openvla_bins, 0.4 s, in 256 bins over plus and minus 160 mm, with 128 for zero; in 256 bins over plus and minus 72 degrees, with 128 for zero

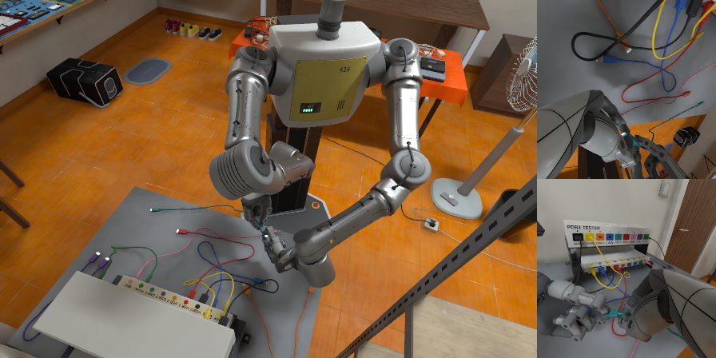R -29 147 942, 9 93 36, -90 23 -37, 0, tips 18 48 131, 20 55 133, 7 47 72, -11 44 63. L -11 166 925, -50 -67 55, 16 -70 -70, 0, tips 18 -41 121, 19 -60 124, 7 -48 68, -11 -47 60. Base. Camera 923, 4 -65 -76

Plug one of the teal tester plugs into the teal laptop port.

128 128 128 128 128 128 1 128 129 128 128 127 127 128 129 126 128 129 126 128 128 128 128 128 128 0 128 128 128 128 128 128 128 128 128 128 128 128 128 128 128
